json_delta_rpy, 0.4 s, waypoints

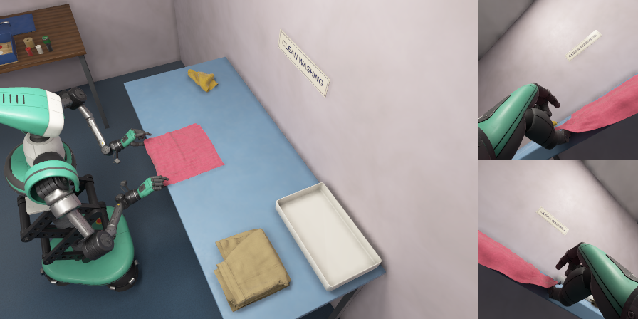R 496 -154 818, 91 0 -41, 41 0 91, 20, tips 15 23 124, 15 72 125, 7 44 74, -10 40 66, -21 39 59. L 498 164 828, 91 1 -42, -42 0 -91, 29, tips 15 -17 124, 15 -77 125, 6 -44 75, -10 -40 66, -21 -39 60. Base. Camera 359 -1272 2320, 28 57 -77, 91 -42 2

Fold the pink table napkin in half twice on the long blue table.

{"right": {"position": {"x": -2.0, "y": -0.8, "z": -2.8}, "grip": 0.18, "thumb": {"thumb_x": 0.6, "thumb_y": 2.9, "thumb_z": -0.5}, "index": {"index_x": 0.5, "index_y": -3.0, "index_z": -0.5}, "middle": {"middle_x": 0.0, "middle_y": 0.0, "middle_z": 1.0}, "ring": {"ring_x": -1.0, "ring_y": 0.0, "ring_z": 0.0}, "little": {"little_x": 0.0, "little_y": 1.0, "little_z": 0.0}}, "left": {"position": {"x": -3.6, "y": 0.1, "z": -4.5}, "rotation": {"roll": -0.1, "pitch": 0.0, "yaw": 0.1}, "grip": 0.25, "thumb": {"thumb_x": 0.0, "thumb_y": -4.0, "thumb_z": -0.5}, "index": {"index_x": 0.0, "index_y": 4.0, "index_z": -0.5}, "middle": {"middle_x": 0.0, "middle_y": 0.0, "middle_z": -0.7}, "ring": {"ring_x": 0.0, "ring_y": 0.0, "ring_z": -1.0}, "little": {"little_x": 0.3, "little_y": -0.2, "little_z": -0.7}}, "base": {"forward": 0.2, "left": 0.0, "turn_left": 0.0}}
